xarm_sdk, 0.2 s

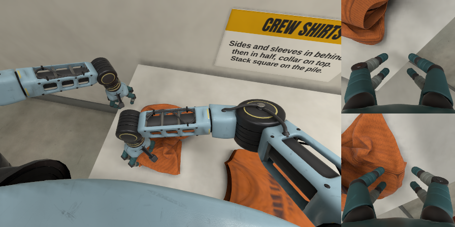R 255 161 889, -7 3 -100, -87 50 7, 54, tips 19 -35 131, 19 35 131, -19 35 131, -19 -35 131. L 470 303 891, 14 0 -99, -56 82 -9, 41, tips 19 29 131, 19 -28 131, -19 -28 131, -19 28 131. Base. Head 12 60. Camera 119 16 1485, 48 10 -87, 20 -98 0
right.set_servo_cartesian([254.6, 161.2, 888.6, 175.8, -0.7, -119.8])
right.set_gripper_position(414)
right.move_thumb(18.5, -35.4, 131.3)
right.move_index(18.6, 35.2, 131.1)
right.move_middle(-18.6, 35.4, 130.9)
right.move_ring(-18.6, -35.4, 131.0)
left.set_servo_cartesian([470.3, 303.2, 891.4, -175.1, 6.7, -144.9])
left.set_gripper_position(309)
left.move_thumb(18.5, 28.5, 131.2)
left.move_index(18.6, -28.2, 131.0)
left.move_middle(-18.6, -27.8, 130.8)
left.move_ring(-18.6, 28.3, 130.9)
base.move(0.0, 0.0, 0.0)
head.move(11.6, 60.2)

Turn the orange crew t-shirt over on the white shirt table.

right.set_servo_cartesian([256.6, 182.2, 865.3, 175.9, 0.0, -119.9])
right.set_gripper_position(420)
right.move_thumb(18.5, -35.6, 131.3)
right.move_index(18.6, 35.9, 131.0)
right.move_middle(-18.6, 35.7, 130.9)
right.move_ring(-18.6, -36.0, 131.0)
left.set_servo_cartesian([470.3, 303.3, 891.3, -175.1, 6.7, -144.9])
left.set_gripper_position(310)
left.move_ring(-18.6, 28.3, 130.8)
base.move(-0.1, 0.0, 0.0)
head.move(11.5, 60.2)
